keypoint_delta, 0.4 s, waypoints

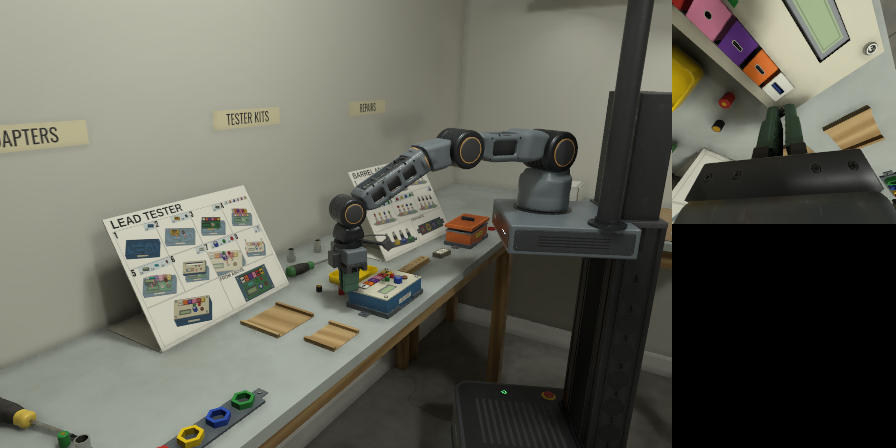R 29 481 1126, 2 100 0, 42 -1 -91, 8. Base. Camera 540, 0 28 96, 100 1 0

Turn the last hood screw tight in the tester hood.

R498500507516500518486501483 B500500500
